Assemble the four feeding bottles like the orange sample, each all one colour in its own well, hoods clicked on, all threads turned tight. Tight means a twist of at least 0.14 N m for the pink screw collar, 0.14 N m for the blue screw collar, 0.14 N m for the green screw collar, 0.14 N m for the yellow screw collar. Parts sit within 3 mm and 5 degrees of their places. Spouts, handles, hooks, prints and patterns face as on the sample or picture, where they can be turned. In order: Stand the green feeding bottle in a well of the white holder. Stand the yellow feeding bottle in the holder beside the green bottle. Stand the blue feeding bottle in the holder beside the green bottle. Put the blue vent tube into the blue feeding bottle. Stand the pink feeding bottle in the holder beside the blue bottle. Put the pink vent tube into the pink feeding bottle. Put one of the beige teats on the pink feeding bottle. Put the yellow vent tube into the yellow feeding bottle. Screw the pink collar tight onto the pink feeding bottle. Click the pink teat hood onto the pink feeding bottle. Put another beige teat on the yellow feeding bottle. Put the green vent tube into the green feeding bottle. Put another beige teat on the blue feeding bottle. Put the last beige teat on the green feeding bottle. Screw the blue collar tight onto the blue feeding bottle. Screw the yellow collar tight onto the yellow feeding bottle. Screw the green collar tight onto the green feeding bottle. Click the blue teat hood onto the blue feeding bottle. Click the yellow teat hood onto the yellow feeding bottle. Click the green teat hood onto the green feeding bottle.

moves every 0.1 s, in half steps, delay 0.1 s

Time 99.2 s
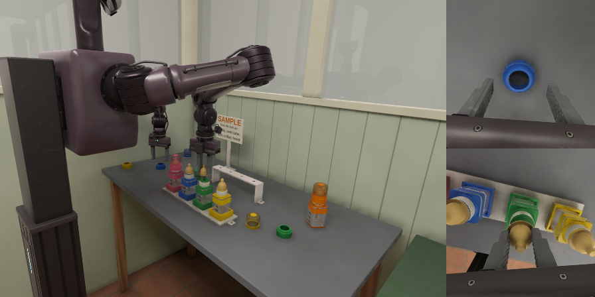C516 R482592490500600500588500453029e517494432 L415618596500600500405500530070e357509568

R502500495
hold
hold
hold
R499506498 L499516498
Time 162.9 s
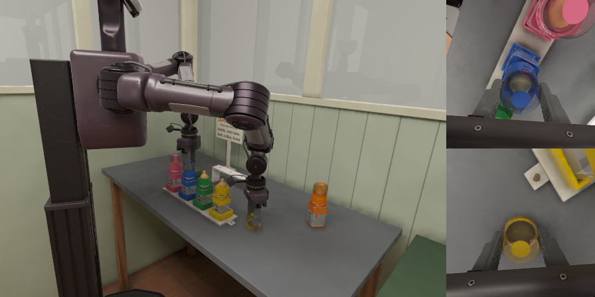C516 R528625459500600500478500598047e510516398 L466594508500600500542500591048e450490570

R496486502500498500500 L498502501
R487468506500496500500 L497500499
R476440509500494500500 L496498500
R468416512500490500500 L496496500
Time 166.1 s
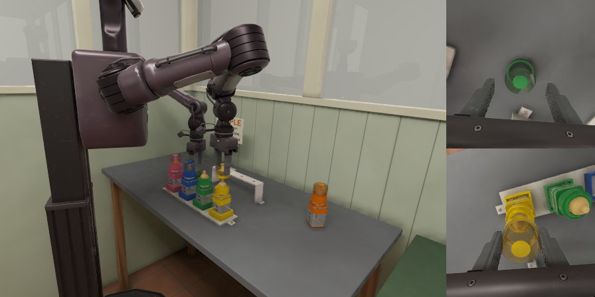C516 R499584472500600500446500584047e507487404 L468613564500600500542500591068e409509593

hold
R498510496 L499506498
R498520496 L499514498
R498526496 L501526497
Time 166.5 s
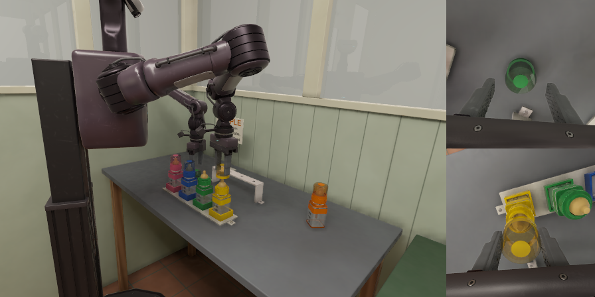C516 R499585471500600500446500584047e507488404 L468614564500600500542500591068e409510593

R498528496 L500534496
R498526496 L498536496
R497522497 L498532496
R497518497 L497524499
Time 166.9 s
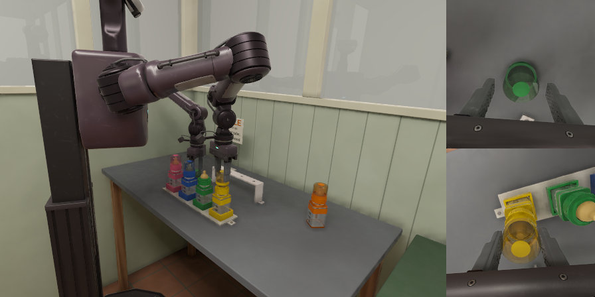C516 R499591471500600500446500584047e509491405 L468621564500600500542500591068e412512593

R498516496 L497516499500500500471
R498514496 L499508498
R499516498
R499522498
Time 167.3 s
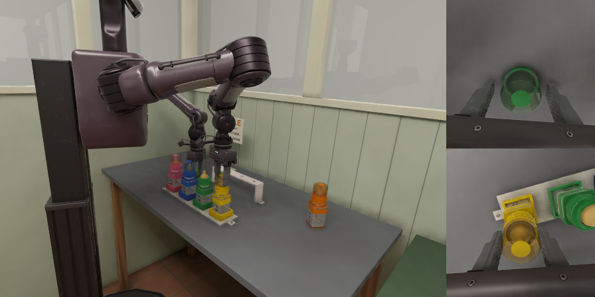C516 R499594471500600500446500584047e509493405 L468625564500600500542500591067e414514593

R499528498
R498530496501500502500
hold
hold
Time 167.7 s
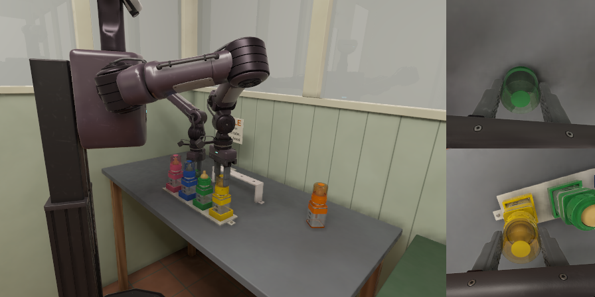C516 R499594471501600500446500584047e509494405 L468625564500600500542500591047e414514592

hold
hold
R499516498501500502516
R499506498 L503496497
R499502498 L508486490
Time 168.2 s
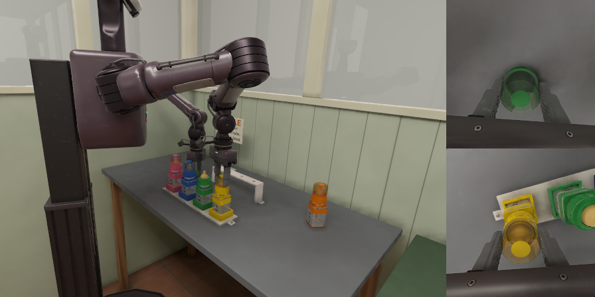C516 R499594471500600500446500584047e509494405 L468625564500600500542500591047e414514592

R497500499e498492501 L515470475
R497500497e497494503 L529446454e534480493
R497494497 L540426433e553472487
R498486496 L543416421e562468481
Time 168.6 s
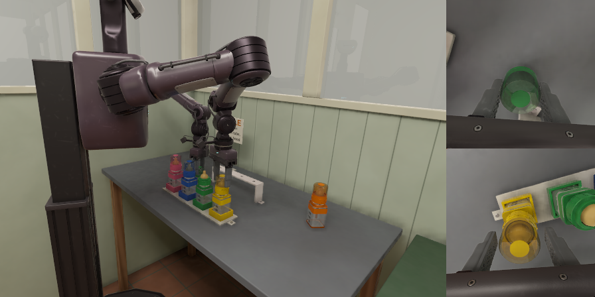C516 R499594471500600500446500584063e509493405 L473616557500600500542500591047e417512592

R500478496 L542414415e569468473
R500458491 L539414412e569458468
R502438486500500500540 L533412408e569436459
R510428465500500500540 L525414405e567424449
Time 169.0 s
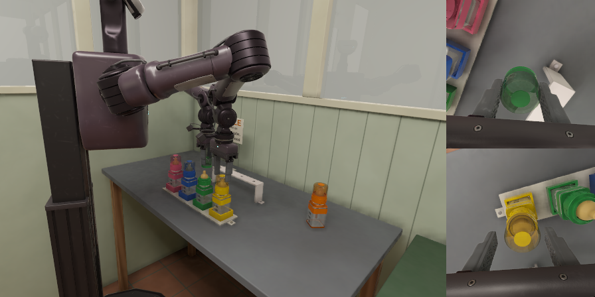C516 R499587470500600500446500584063e508490403 L483597538500600500542500591047e431504587

R523424439500500500540 L517420402e562422439
R534426416500500500540e455458411 L510436392e559434436
R541436398500500500540e447468403 L505454386e560462433
R546454389500500500530e441482404 L496476385e561484432
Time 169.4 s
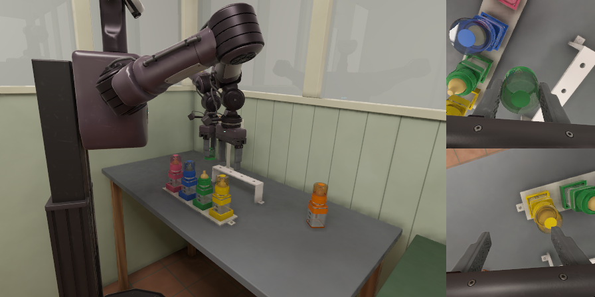C516 R506571456500600501446499584087e501481388 L486582516500600500542500591047e445487574

R548472388e445500413 L487494389e560498433
R548486388e451522421 L482504409e549506440
R544498390497500499500e458534431 L484510432e536508453
R542502399 L487516458
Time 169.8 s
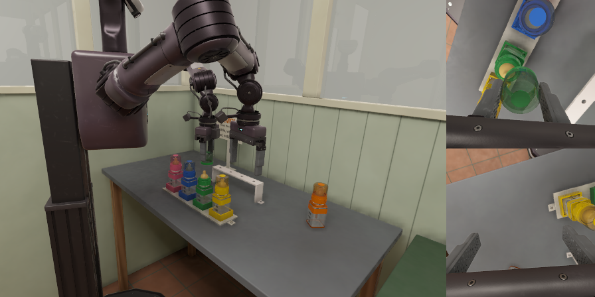C516 R516566431499600501446498584110e488482366 L484580493500600501542499591047e457485559

R535504413e471528461 L492520482
R524512438e481516478 L494514496
R515518465 L496504502
R506512484
